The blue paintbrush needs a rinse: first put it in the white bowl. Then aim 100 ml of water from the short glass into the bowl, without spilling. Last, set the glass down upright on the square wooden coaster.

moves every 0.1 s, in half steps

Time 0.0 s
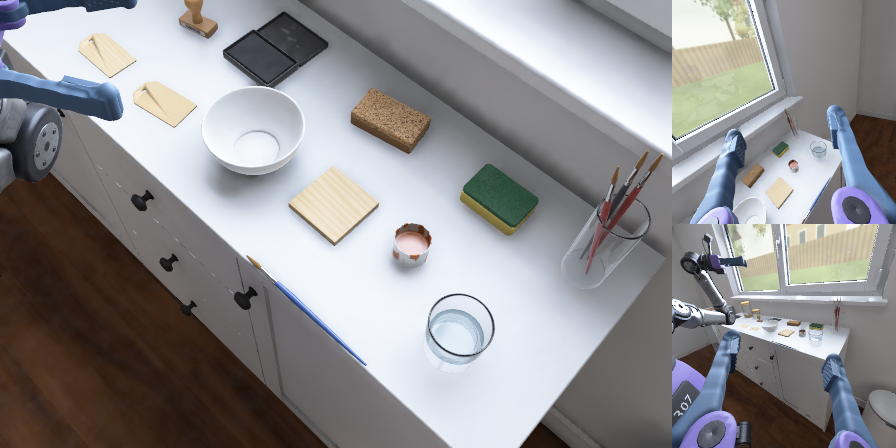C560 R490631213510507599592536488100e440687126 L463593342600507506506499400100e407662372

hold
L504504500500500502500
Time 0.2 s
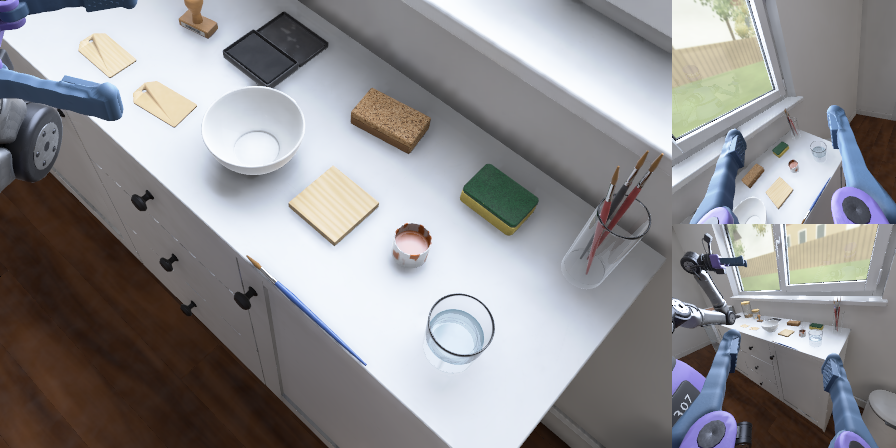C560 R490631213510507599592536488100e441687126 L464593342600507506506499400100e407662372

L518516500505504510500
L540538498512512519500
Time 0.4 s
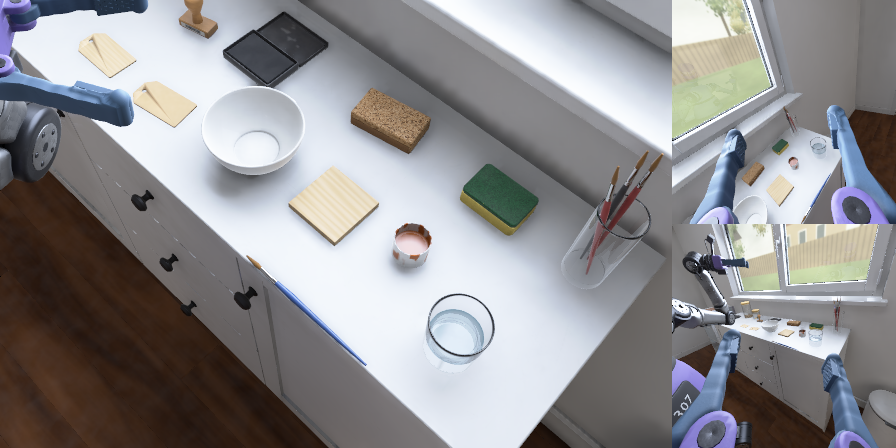C560 R489631213510507599592536488100e441687126 L466596342599512504504502400100e407662372

L564566496519520530500
L582598497522528542500e474510502
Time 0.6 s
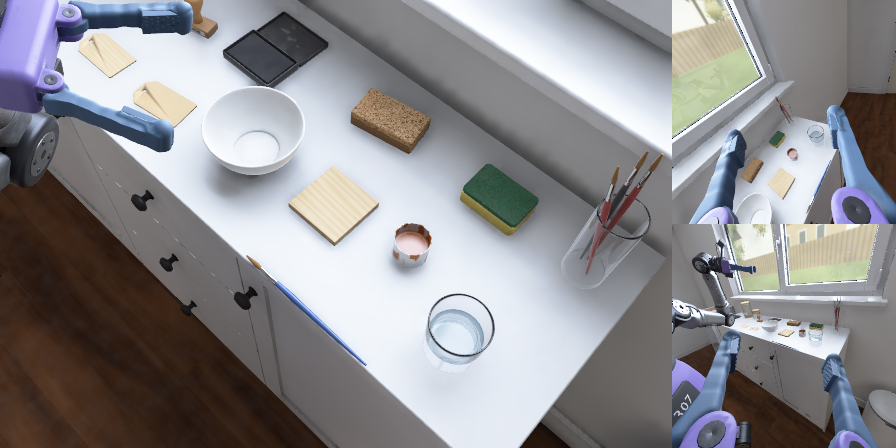C560 R490631213510507599592536488100e440687126 L475604342597525497494509401100e406663372

L588630496522536548500e468510501
L584662497523542550500e468512499
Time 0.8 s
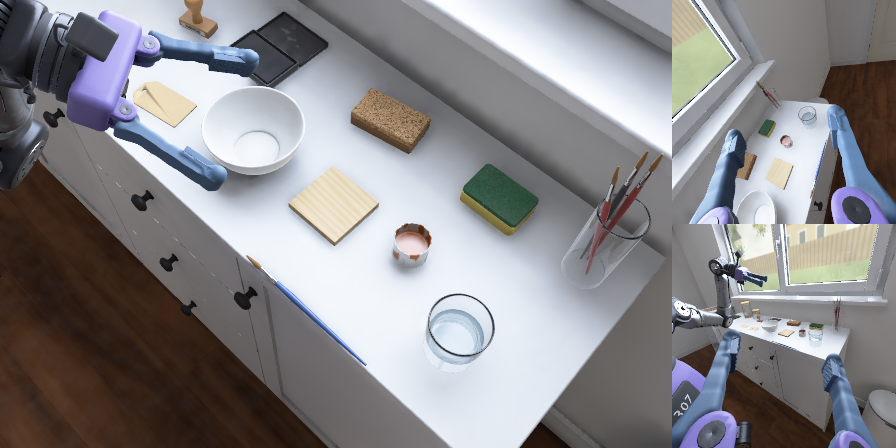C560 R489631213510507599592536488100e440687126 L484620341589544486477515404100e402664372

L572688498521544550500e466512499
L550704498514544549500e464510499
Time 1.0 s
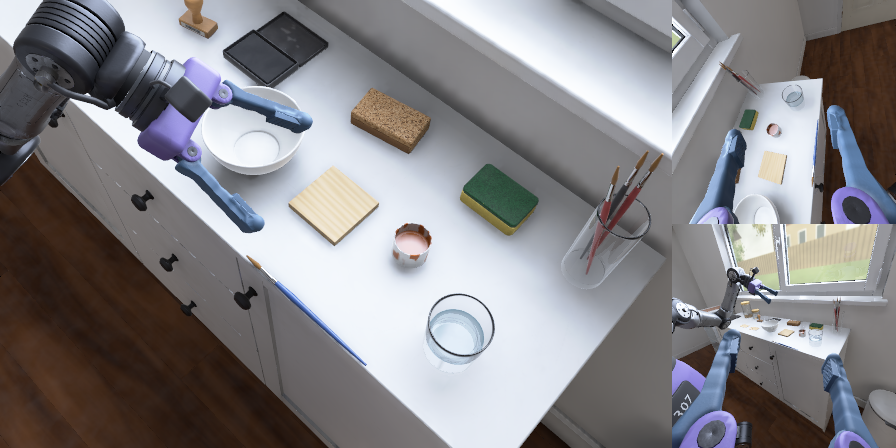C560 R490631213510507599592536488100e440687126 L492642341575561475458515410100e399666372

L526708500510542543500e464510497
L502698502507536537500e466508499
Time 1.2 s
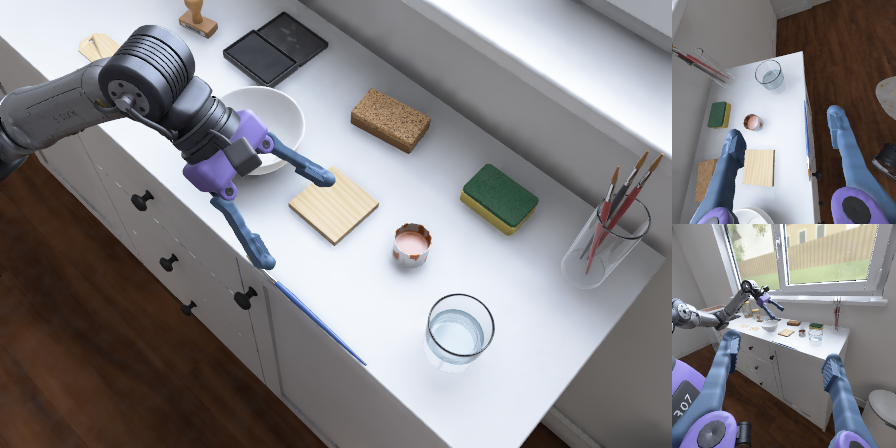C560 R490631213510507599592536488100e440687126 L494664341560573466443509418100e395667372

L484672501503530530500e470504499
L478634502500522524500e476502500
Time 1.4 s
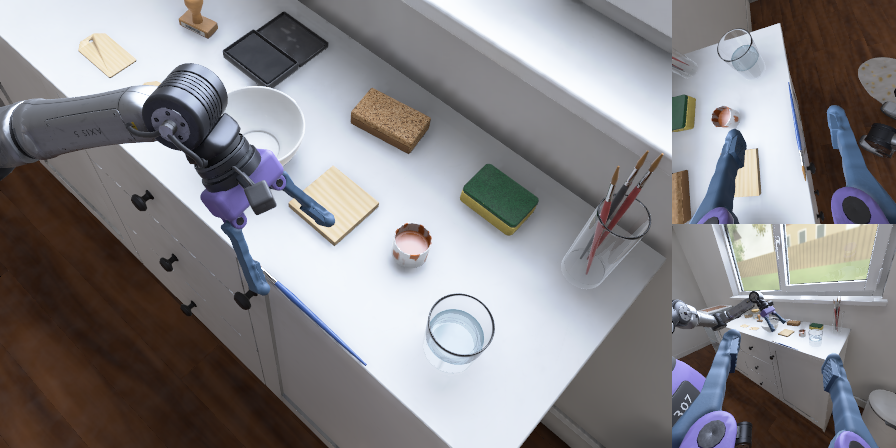C560 R490631213510507599592536488100e441687126 L492682341548579461434503425100e391667371

L480586504501514514500e486500499
L488540501501506506500
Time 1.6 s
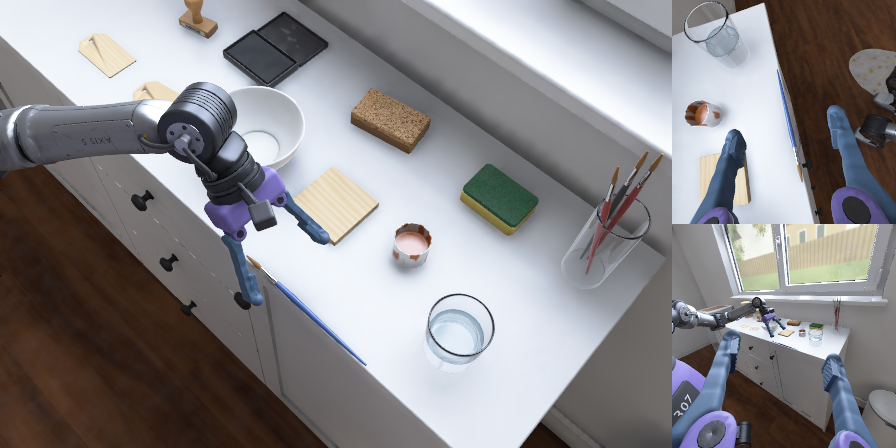C560 R490631213510507599592536488100e441687126 L490690342543580459431500428100e390667371

L496512500
hold
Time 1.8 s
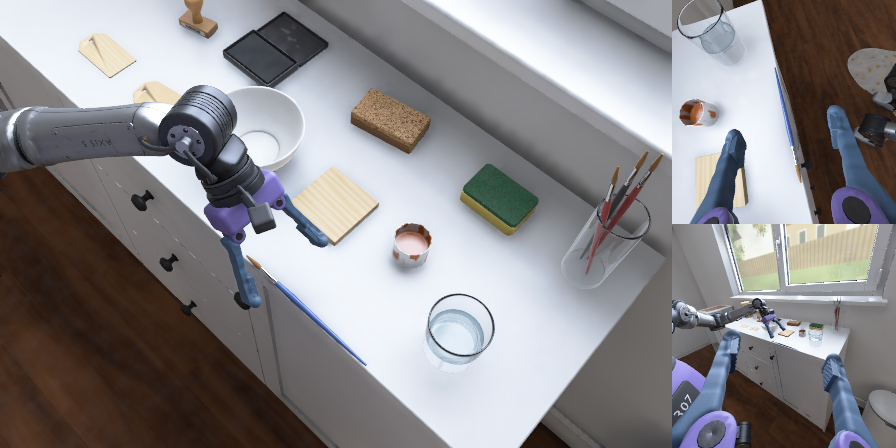C560 R490631213510507599592536488100e440687126 L490690342543581459431500428100e389668371

hold
hold
L502502498502500502460
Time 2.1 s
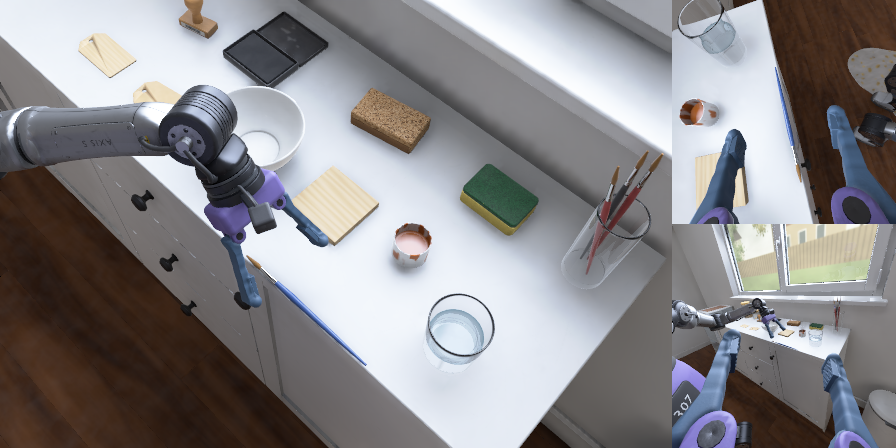C560 R490631213510507599592536488100e440687126 L490690342543581459431500428100e389668371

L504508498502500502460
L508514495500500500460
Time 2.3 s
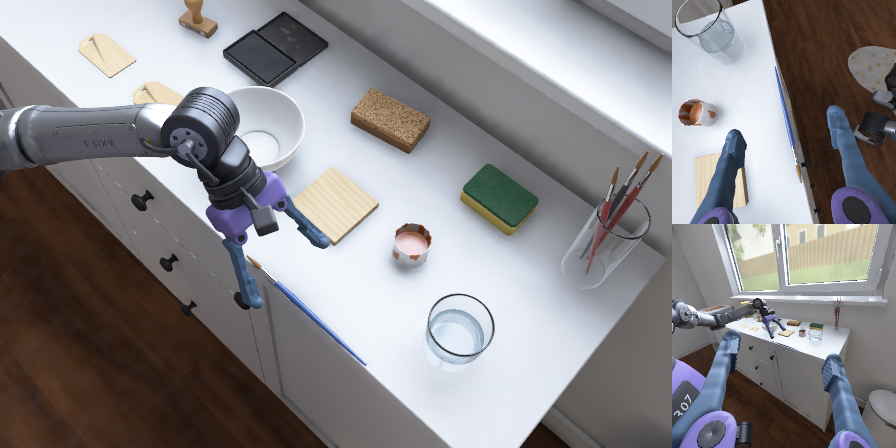C560 R490631213510507599592536488100e440687126 L490691341542581460431500428094e390667371

L509520493500500500460
L511524493500500500460
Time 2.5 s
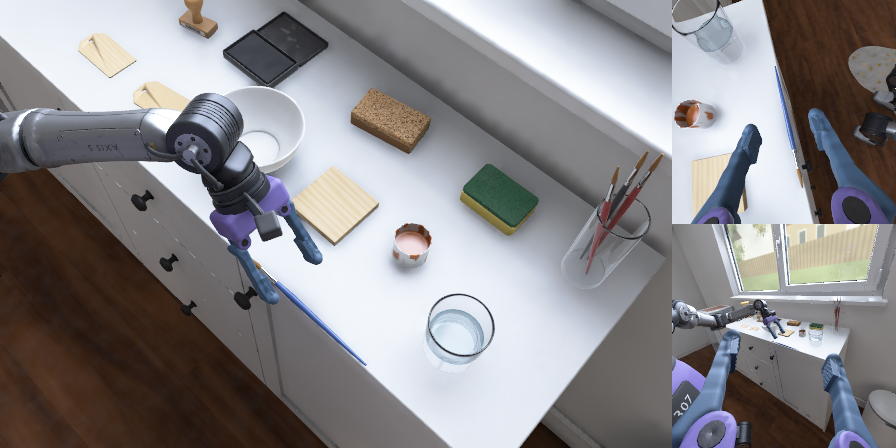C560 R489631213510507599592536488100e440687126 L491693341542581460431500428060e391668371

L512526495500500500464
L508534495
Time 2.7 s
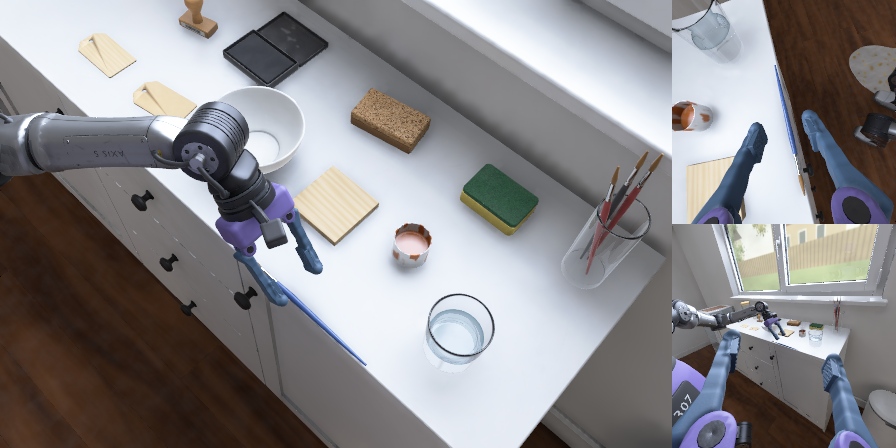C560 R490631213510507599592536488100e440687126 L493696340542581460431500428034e392668371

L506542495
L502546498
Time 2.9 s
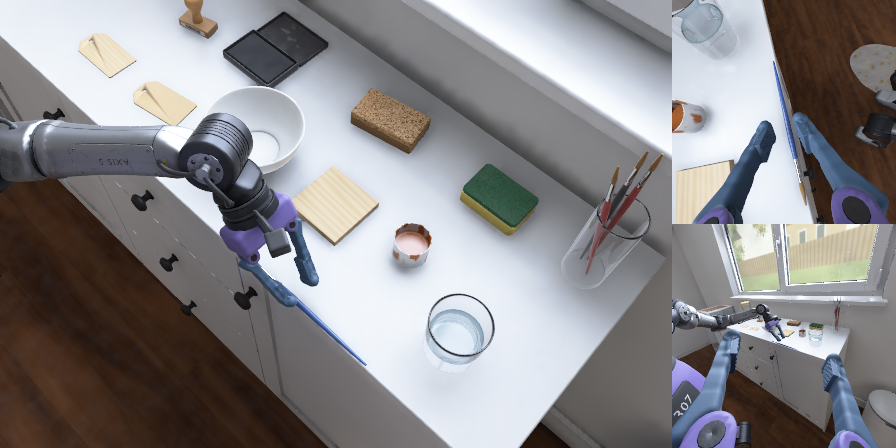C560 R489631213510507599592536488100e440687126 L493701340542581460431500428024e392670370

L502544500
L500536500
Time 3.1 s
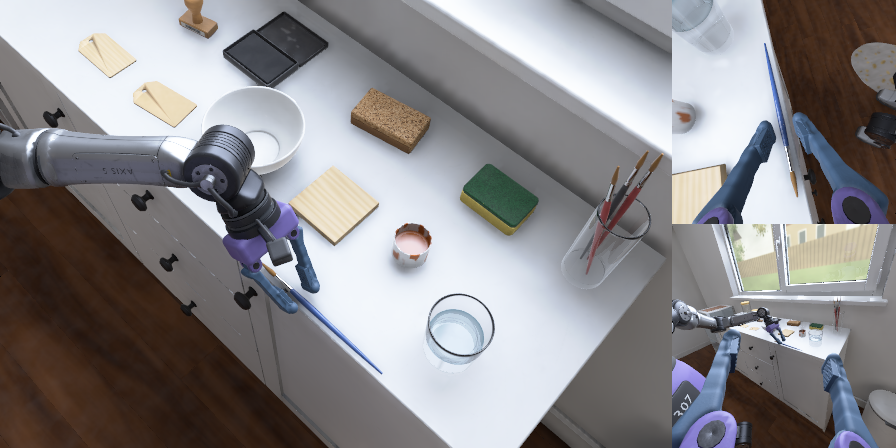C560 R490631213510507599592536488100e440687126 L493706340542581460431500428024e391672369

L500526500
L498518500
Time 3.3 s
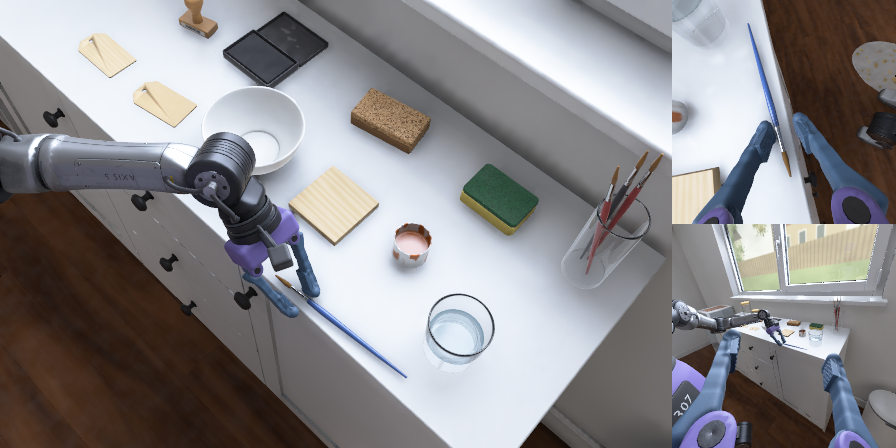C560 R489631213510507599592536488100e440687126 L494708340542581460431500428024e391673368

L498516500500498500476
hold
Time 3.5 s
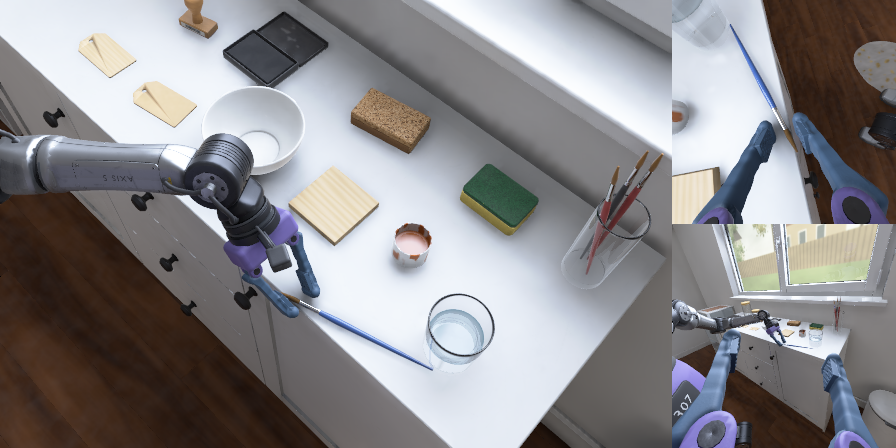C560 R489631212510507599593536488100e440687126 L494708340544581460431501428024e390673368

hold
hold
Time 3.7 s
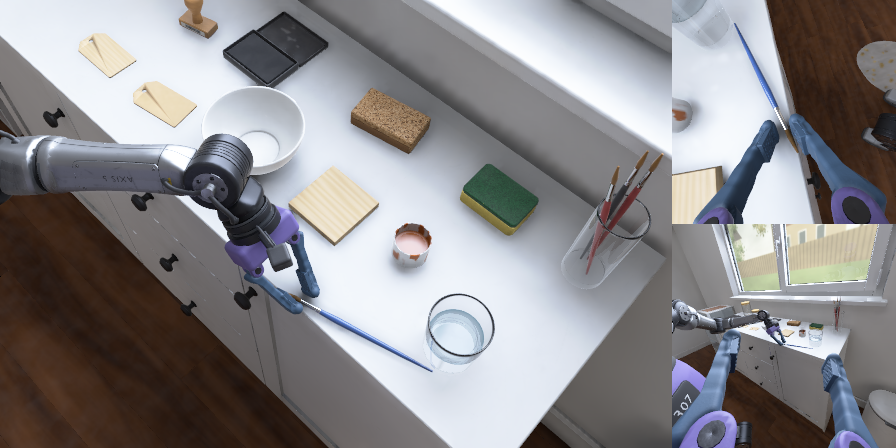C560 R490631213510507599592536488100e440687126 L494709340544581460431501427008e390673368

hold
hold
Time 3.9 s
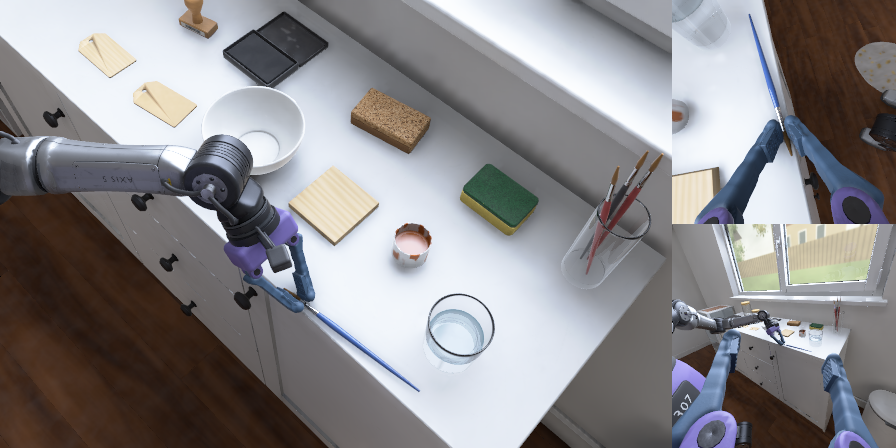C560 R489631212510507599592536488100e440687126 L494709340544581460431501427005e390673368

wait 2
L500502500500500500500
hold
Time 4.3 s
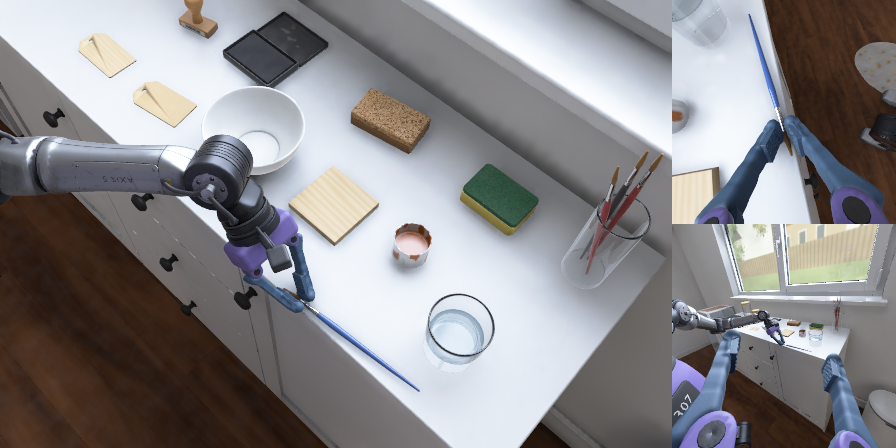C560 R489631213510507599592536488100e440687126 L494709340544581460431501427005e390673368

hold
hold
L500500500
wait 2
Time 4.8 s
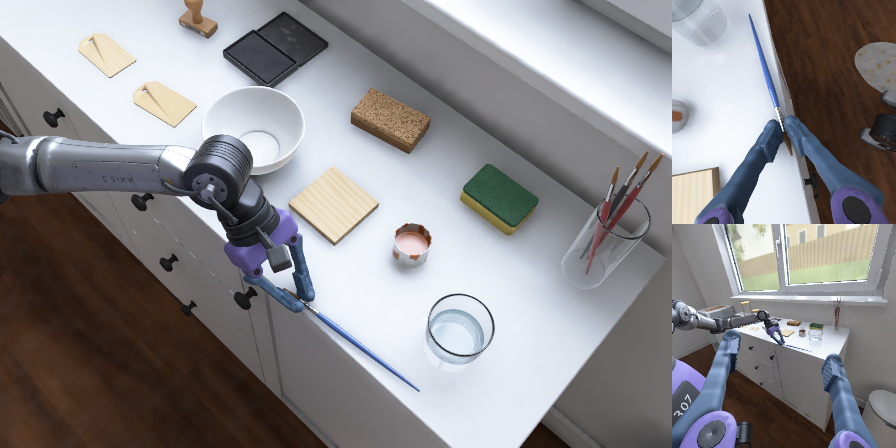C560 R490631213510507599592536488100e441687126 L494709340544581460431501427005e390673368

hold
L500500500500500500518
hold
